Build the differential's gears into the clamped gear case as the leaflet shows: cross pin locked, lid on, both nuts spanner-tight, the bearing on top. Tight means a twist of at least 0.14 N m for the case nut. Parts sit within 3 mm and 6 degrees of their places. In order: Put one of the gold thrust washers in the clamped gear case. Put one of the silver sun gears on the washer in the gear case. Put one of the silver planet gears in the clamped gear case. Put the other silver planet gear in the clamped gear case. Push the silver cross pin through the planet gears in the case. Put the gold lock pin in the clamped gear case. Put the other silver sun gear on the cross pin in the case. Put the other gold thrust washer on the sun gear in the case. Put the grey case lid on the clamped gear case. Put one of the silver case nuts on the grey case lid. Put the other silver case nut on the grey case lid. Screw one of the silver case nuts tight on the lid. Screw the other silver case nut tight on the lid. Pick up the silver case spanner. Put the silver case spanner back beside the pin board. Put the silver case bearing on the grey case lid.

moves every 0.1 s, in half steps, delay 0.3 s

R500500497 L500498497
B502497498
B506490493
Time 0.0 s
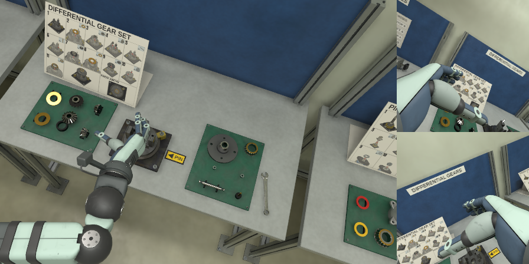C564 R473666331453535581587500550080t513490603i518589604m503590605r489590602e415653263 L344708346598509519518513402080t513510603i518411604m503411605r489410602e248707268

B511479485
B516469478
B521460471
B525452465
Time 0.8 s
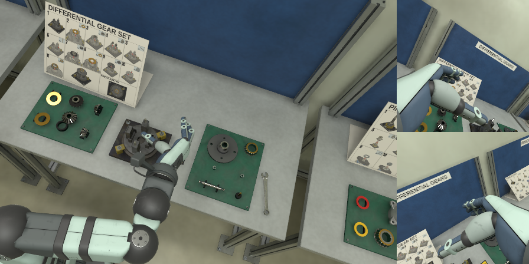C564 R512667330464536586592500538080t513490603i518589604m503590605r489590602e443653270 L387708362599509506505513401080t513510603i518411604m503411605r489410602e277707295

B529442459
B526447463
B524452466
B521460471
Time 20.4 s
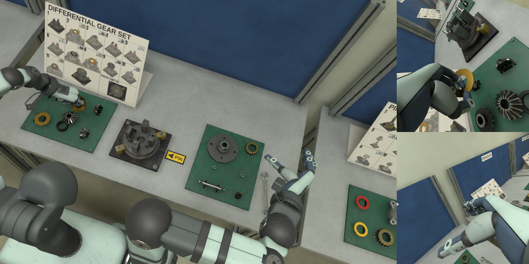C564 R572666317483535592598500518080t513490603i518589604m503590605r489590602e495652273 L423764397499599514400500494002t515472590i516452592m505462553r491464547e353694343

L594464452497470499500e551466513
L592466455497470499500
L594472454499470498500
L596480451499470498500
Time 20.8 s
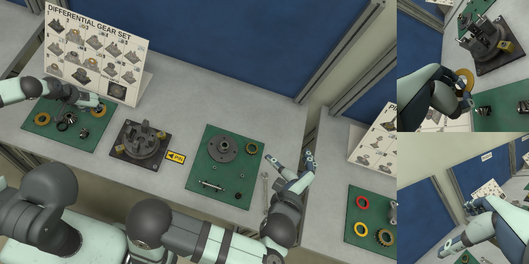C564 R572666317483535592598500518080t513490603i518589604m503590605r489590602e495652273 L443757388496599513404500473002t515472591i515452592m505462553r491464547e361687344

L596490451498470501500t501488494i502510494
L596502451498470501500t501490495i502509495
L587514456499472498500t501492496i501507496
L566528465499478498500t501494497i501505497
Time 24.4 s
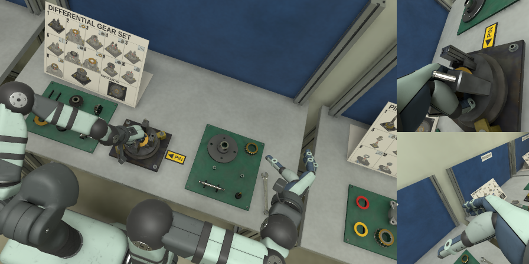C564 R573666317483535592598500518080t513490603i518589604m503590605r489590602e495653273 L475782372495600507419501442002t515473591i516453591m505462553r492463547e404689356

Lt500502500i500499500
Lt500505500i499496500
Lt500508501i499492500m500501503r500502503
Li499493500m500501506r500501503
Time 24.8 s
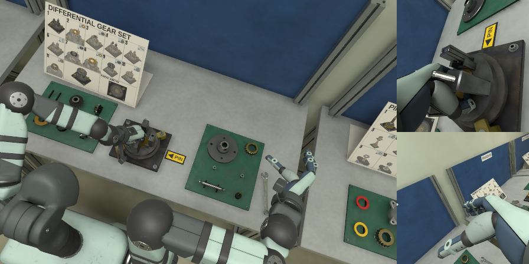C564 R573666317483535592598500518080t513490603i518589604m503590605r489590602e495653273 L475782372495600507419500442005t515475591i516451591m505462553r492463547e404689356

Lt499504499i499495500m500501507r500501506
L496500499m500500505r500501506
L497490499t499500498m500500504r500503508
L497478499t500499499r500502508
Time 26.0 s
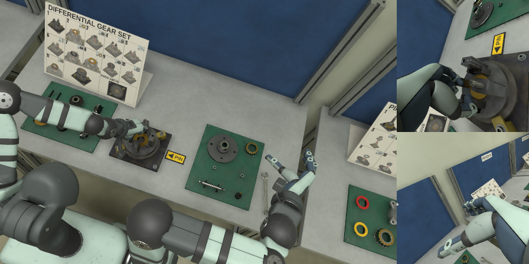C564 R573666317483535592598500518080t513490603i518589604m503590605r489590602e495653273 L475763372495600507419500441012t514478590i515443591m505464562r492467560e399679349

L497474499
hold
hold
L499500498
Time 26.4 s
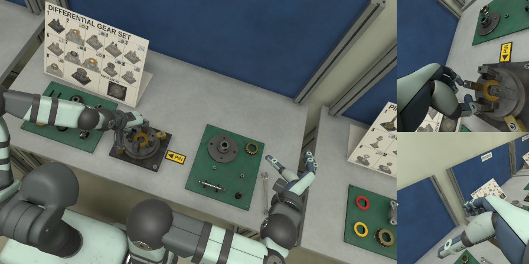C564 R573666317483535592598500518080t513490603i518589604m503590605r489590602e495653273 L475754372495600507419500441012t514478591i515443591m505464562r492466556e396674345

hold
hold
L496500499
hold
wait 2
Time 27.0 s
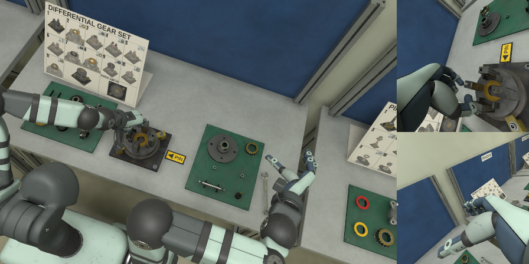C564 R573666317483535592598500518080t513490603i518589604m503590605r489590602e495652273 L475754372495600507419500441012t514478591i515443591m505464562r492466556e396674345

Li499500501
Lt501503504i499495506
Lt501513512i498484513
Lt500523514i498474512
Lt500527508i500477506
Lt499520501i501484499
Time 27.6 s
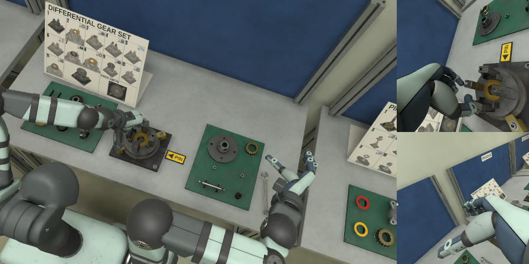C564 R573666317483535592598500518080t513490603i518589604m503590605r489590602e495652273 L475754372495600507419500441015t514480593i514440595m505464562r492466556e395674346

Lt498511498i501494498
Lt498505499
hold
hold
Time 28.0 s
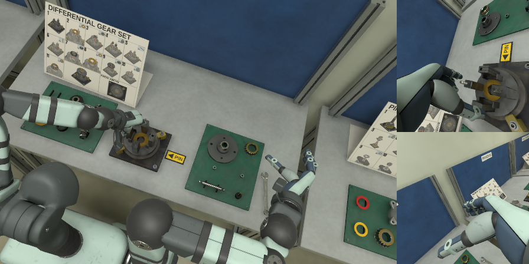C564 R573666317483535592598500518080t513490603i518589604m503590605r489590602e495652273 L475754372495600507419500441056t514508604i513414605m505464562r492466556e395674346

hold
L484500501500492500500t500493501i500503500
L468498506502482499500t500490501i500506500
L454496513502474499500t500489501i500509500
L442496517504468501500t500490500i500508499
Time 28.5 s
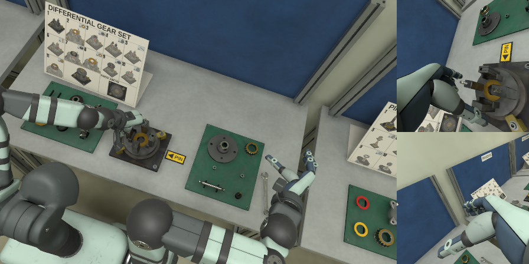C564 R573666317483535592598500518080t513490603i518589604m503590605r489590602e495652273 L473754372495600507421500438053t512507604i513417606m505464562r492466556e395674345

L437498519504464501500t500489500i500508499
L437498519504464499500t500489500i500509500
L435500520504464499500t500488500i500510500
L435504521506464500500t500490500i500511500
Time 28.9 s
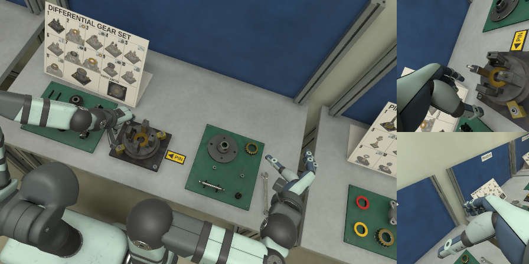C564 R573666317483535592598500518080t513490603i518589604m503590605r489590602e495652273 L462754376493599508436502424037t512495605i513427605m505464562r492466556e391672343

L435510521504462501500t500492500i500505500e494500500
L437514519504462501500t500499500i500505500e497504503
L437518519504464501500t500498500
L437522519506464500500t501494499i501508499r500500499
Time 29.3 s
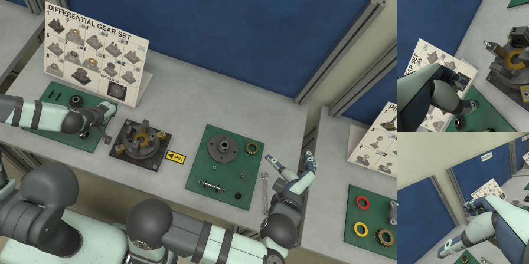C564 R573666317483535592598500518080t513490603i518589604m503590605r489590602e495652273 L447755381492599509462505408019t512482605i513438605m505464562r492466556e388670341

L435524520504464501500t500499500i499501500
L435524520504464501500t500496499i500504499
L437524519504462501500t499501500i499498500
L437526519506462500500t500501500r500500501
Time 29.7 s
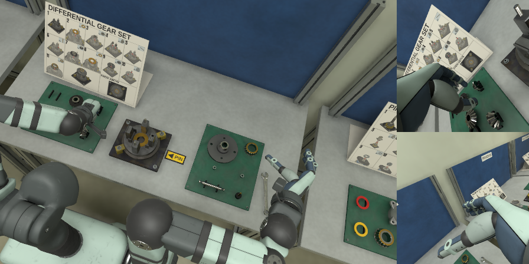C564 R573666317483535592598500518080t513490603i518589604m503590605r489590602e495653273 L435759385490599510484508402013t513479604i513443605m505464562r492466555e388672342

L437524519506464500500
L437528519504464501500e501522523
L437540519504464501500e511526526
L442552517504468499500e527522523
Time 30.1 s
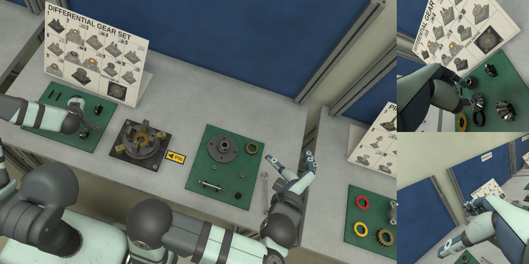C564 R573666317483535592598500518080t513490603i518589604m503590605r489590602e495653273 L420766390487599510515512402015t513480604i513442605m505464562r492466556e389674344

L458552512504476499500e530524522
L471544508503484501500
L484528503503490501500
hold
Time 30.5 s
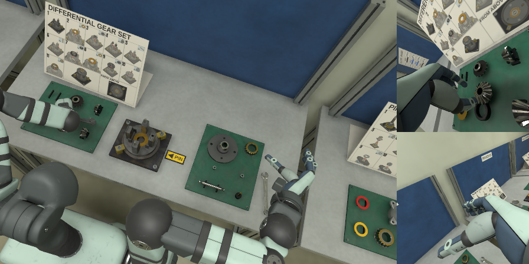C564 R573666317483535592598500518080t513490603i518589604m503590605r489590602e495652273 L409776393485598509535514407015t513480604i513441605m505464562r492466556e393679349

L499500496500500500500
hold
hold
L499498498499508498500
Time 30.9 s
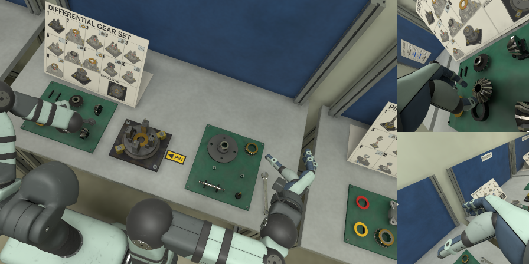C564 R573666317483535592598500518080t513490603i518589604m503590605r489590602e495653273 L408778394484598509538515409015t513480604i513441605m505464562r492466556e394681351

L498498501499516498500
L494500500499526498500
L494500500501532497500
L494500500501536497500
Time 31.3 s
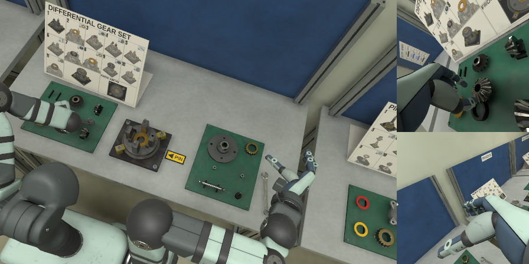C564 R573666317483535592598500518080t513490603i518589604m503590605r489590602e495653273 L408778394486598510532514406015t513480604i513441605m505464562r492466556e391681351

L494498502499538498500
L494498502499538496500
L494500500501536496500
L494500500501538497500
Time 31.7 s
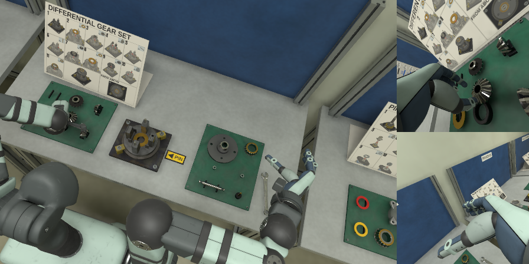C564 R573666317483535592598500518080t513490603i518589604m503590605r489590602e495653273 L407778395491599513504514401015t513480604i513441605m505464562r492466556e376682348

L494500500499538498500
L494498502499538498500e410552463
L496498501501538497500
L496500501501538497500
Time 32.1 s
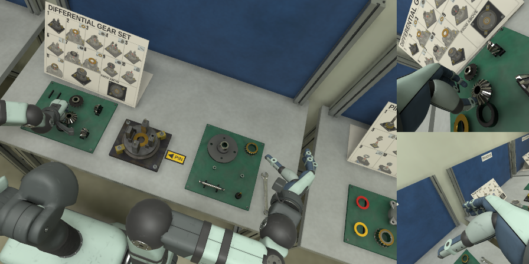C564 R572666317483535592598500518080t513490603i518589604m503590605r489590602e495653273 L406779395497599515478514403015t513480604i513441605m505464562r492466556e357688341

L494500502499538498500
L496498501499538498500
L496498501501538497500
L496500501501538496500
